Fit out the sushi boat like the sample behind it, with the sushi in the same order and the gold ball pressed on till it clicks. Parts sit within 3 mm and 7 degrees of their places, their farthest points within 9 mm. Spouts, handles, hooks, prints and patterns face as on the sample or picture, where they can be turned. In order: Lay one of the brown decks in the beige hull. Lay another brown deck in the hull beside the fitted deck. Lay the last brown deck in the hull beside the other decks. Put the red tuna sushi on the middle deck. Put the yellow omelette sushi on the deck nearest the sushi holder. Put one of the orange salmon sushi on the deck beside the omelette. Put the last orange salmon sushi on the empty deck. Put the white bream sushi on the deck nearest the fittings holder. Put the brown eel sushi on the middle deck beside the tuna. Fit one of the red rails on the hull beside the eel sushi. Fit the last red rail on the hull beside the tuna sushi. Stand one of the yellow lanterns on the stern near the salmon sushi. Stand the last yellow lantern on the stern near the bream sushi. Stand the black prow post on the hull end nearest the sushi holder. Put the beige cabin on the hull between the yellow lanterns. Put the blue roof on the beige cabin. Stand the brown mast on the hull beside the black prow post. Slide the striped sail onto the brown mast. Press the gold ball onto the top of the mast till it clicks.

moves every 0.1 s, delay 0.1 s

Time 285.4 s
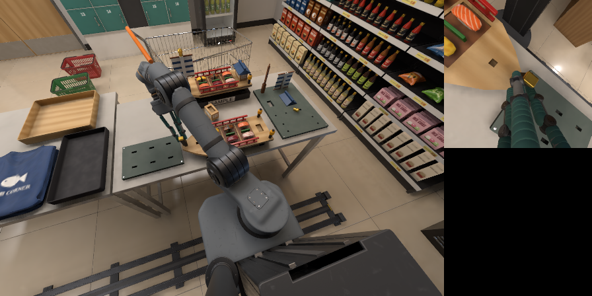C558 R450656362534582453512447416025e461580353

R500505500
R499506501
R499506501
R499506501
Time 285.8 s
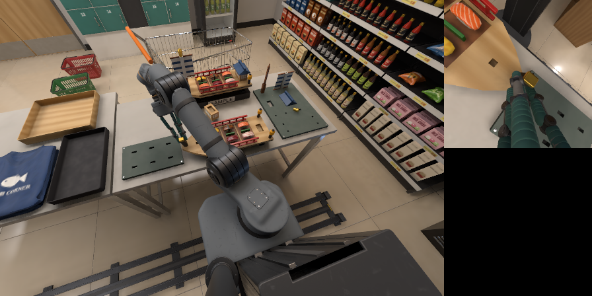C558 R450658362534582453512447416025e461581354

R499507501
R499507501
hold
R499500501
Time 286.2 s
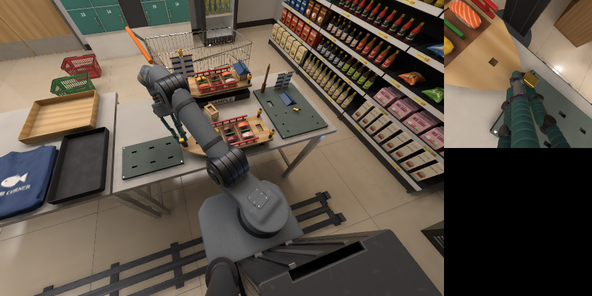C558 R450659362534581453512447416025e460582354

hold
hold
hold
hold
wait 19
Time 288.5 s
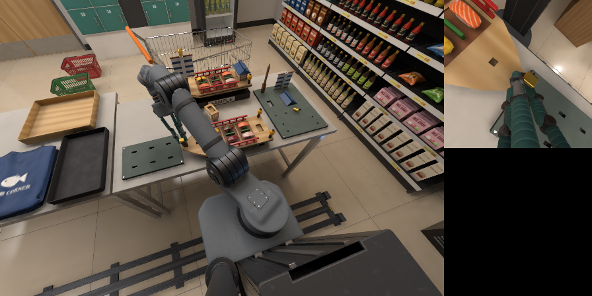C558 R450659362534582453512447416025e461581354

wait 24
R499500501501500501513
hold
R499500500
hold
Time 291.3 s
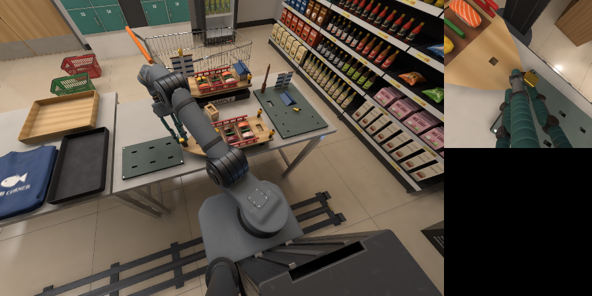C558 R450659362533582454512448416038e461581354

R499498501
R496490506
R494482509
R496478507
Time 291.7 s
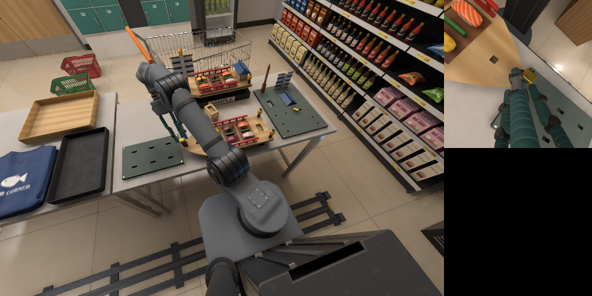C558 R448654365533582454513448416038e461582355

R501479507500500500540
R511486516503497503540
R521494528506495507540
R526501538508494509538
